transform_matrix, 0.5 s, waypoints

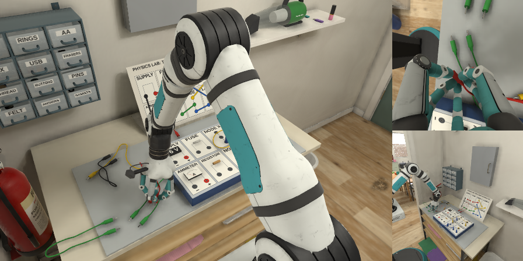R 522 51 60, -21 20 -96, 68 -67 -29, 29, tips 0 -26 133, 13 -2 141, 12 17 150, -12 16 150, -10 -2 139. Base. Camera -35 255 811, 66 -41 -63, -52 -85 1
matrix: 0.703 0.680 -0.208 0.522 0.711 -0.673 0.204 0.051 -0.001 -0.291 -0.957 0.060; gripper: 0.029; thumb: 0.000 -0.026 0.133; index: 0.013 -0.002 0.141; middle: 0.012 0.017 0.150; ring: -0.012 0.016 0.150; little: -0.010 -0.002 0.139
base: 0.000 0.000 0.000

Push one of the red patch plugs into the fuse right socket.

gripper: 0.003; index: 0.005 -0.001 0.137; middle: 0.002 0.003 0.145; ring: -0.005 0.007 0.146; little: -0.002 -0.001 0.134
